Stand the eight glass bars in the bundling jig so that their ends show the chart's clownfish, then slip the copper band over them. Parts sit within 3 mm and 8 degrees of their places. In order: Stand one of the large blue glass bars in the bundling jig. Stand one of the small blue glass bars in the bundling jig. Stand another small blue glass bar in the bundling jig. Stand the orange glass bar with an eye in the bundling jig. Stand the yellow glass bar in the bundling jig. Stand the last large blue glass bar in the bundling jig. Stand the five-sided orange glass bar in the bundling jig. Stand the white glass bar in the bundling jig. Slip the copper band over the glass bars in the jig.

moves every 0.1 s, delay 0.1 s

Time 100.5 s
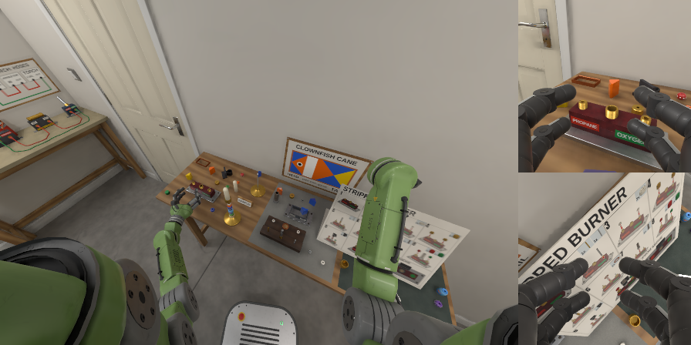C548 R607632328548587514528500404028t518477647i518522646m482523646r482477646e554611254 L411678380509509599600499492054t518535646i518465646m482458647r482532647e444640260

L494503501500500499500 B507538502
B508546502
L497501500 B508552502
B509556502
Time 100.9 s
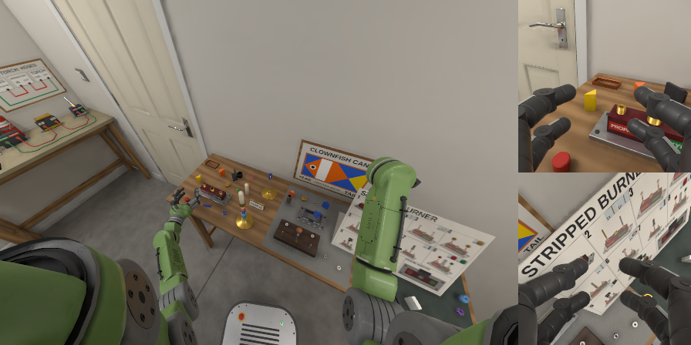C548 R607631328548587514528500404028t518477647i518522646m482523646r482477646e557611253 L411679380508509599600498492054t518535646i518465646m482458647r482532647e447640260

B509558502
B509559502
B509558503
B509555503
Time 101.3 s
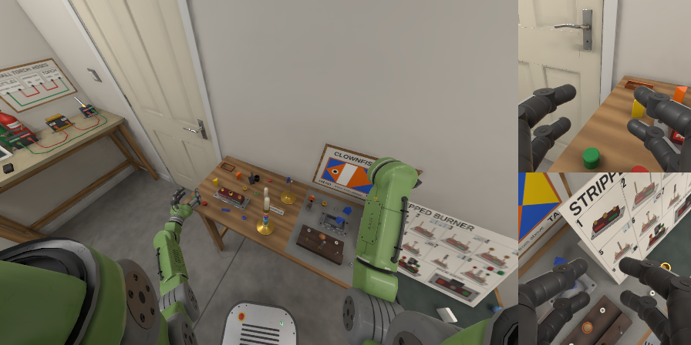C548 R607631328548587514528500404028t518477647i518522646m482523646r482477646e558611253 L412679380509509599600498492054t518535646i518465646m482458647r482532647e449640259

B508550502
B507544501
B506537501
B505528501
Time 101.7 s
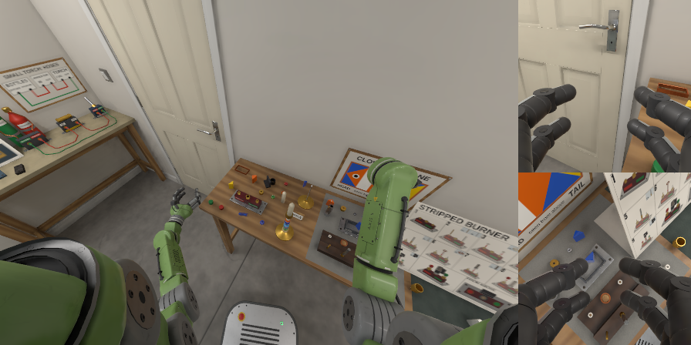C548 R608631328549586514528500404028t518477647i518522646m482523646r482477646e558611253 L413679379509509599600498491054t518535646i518465646m482458647r482532647e449640259

B503518501
B501508501
hold
hold
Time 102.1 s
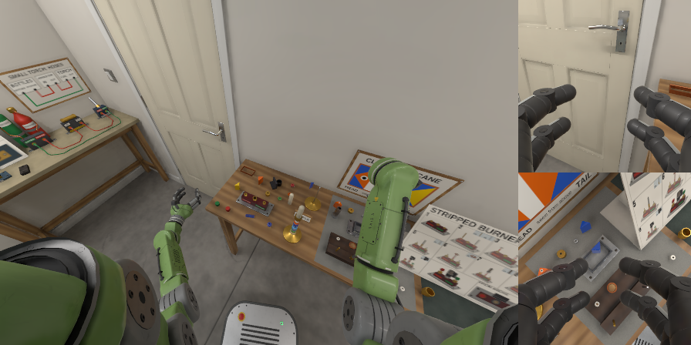C548 R609631328548586514528500404028t518477647i518522646m482523646r482477646e557611253 L413679379509509599600498491054t518535646i518465646m482458647r482532647e447640259

hold
hold
hold
L508500496498506502500t500496500i500504500m500504500r500495500
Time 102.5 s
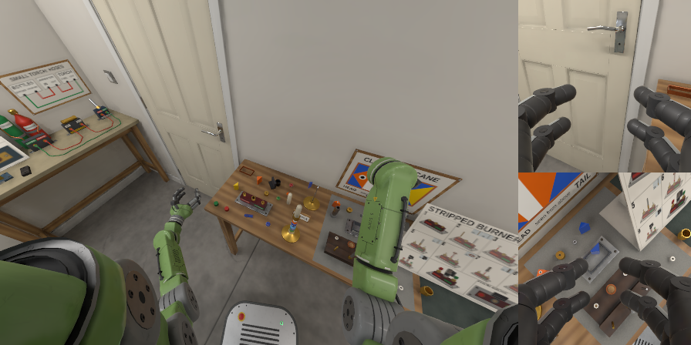C548 R607631328548587514528500404028t518477647i518522646m482523646r482477646e554611254 L412679380509509599600498492054t518535646i518465646m482458647r482532647e445640260

L520499492496512504500t500490500i500510500m500510500r500490500
L528499490495516505500t500488500i500512500m500512500r500488500
L533499488495520506500t500488500i500512500m500512500r500489500
L536499487495522508500t500493500i500511500m500513500r500494500
